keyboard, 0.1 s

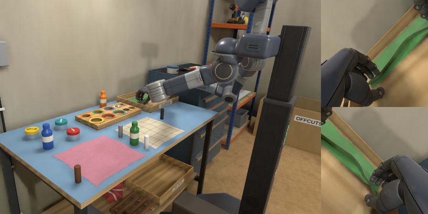R 21 469 1575, -35 90 26, -83 -42 35, 26, tips 15 26 124, 21 67 125, 4 67 125, -12 68 122, -28 70 109. L -84 469 1425, -36 90 26, 59 43 -69, 26, tips 15 -26 124, 21 -67 126, 4 -68 126, -13 -68 122, -27 -69 110. Base. Camera 501, 2 33 94, 100 -7 0

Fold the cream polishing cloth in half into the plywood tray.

R> d3 r3 s3 L> d3 r3 s2
